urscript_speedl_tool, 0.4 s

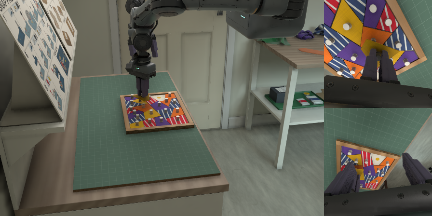R -75 488 1462, 16 97 -20, 77 1 63, 94. L -79 575 1291, -1 100 0, -79 -1 61, 11. Base. Camera 1499, 0 44 90, 100 1 0

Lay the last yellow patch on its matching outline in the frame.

speedl(in_tool([0.096, 0.129, -0.043, 0.21, -0.18, 0.68]), a=5) # right
rq_move(0) # right
speedl(in_tool([-0.209, 0.003, 0.026, 0.01, 0.00, 0.21]), a=5) # left
rq_move(254) # left
set_base([0.000, 0.000, 0.000])
